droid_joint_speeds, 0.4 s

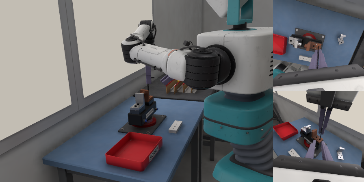R joints 64 62 -63 122 -95 44 -4, 487 -87 1049, 42 71 -57, 86 -51 0, 24. L joints 95 -2 -77 54 -94 103 104, 535 -26 1057, 1 0 -100, 73 -68 1, 4. Torso joints 390. Base. Camera -344 812 1355, 73 -63 -27, -66 -75 -6

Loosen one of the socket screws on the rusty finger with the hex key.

[0.00, 0.00, 0.00, 0.00, 0.00, 0.00, 0.00, 0.81, 0.01, -0.07, 0.00, -0.13, -0.02, 0.01, 2.16, 1.00, 0.000, 0.000, 0.000, 0.000]
